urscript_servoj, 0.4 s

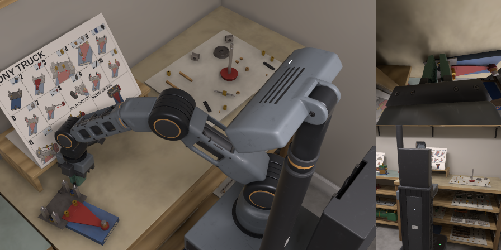R joints -26 47 78 10 54 95, 546 268 58, -4 14 -99, -97 -26 0, 11. Torso joints 505. Base. Camera -205 616 1186, 43 -49 -76, -75 -66 0
servoj([-0.4551, 0.8152, 1.3682, 0.1814, 0.9360, 1.6577])
rq_move(225)
set_torso([0.505])
set_base([0.000, 0.000, 0.0000])

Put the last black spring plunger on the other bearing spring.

servoj([-0.4616, 0.8200, 1.3638, 0.1814, 0.9344, 1.6640])
rq_move(229)
